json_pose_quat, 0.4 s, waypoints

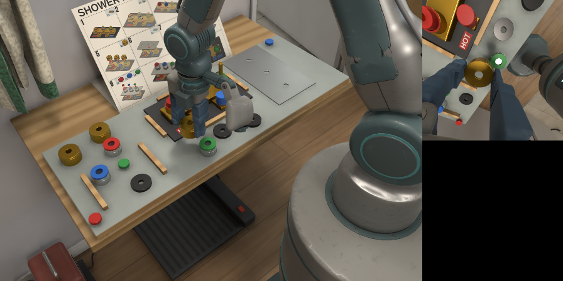R 418 130 105, -1 0 -100, -96 -29 1, 51. Camera -152 469 773, 57 -38 -73, -58 -81 -4
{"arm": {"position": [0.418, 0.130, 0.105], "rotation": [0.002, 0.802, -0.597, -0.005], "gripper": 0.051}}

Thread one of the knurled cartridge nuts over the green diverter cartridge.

{"arm": {"position": [0.475, 0.045, 0.140], "rotation": [0.001, 0.898, -0.439, -0.002], "gripper": 0.040}}
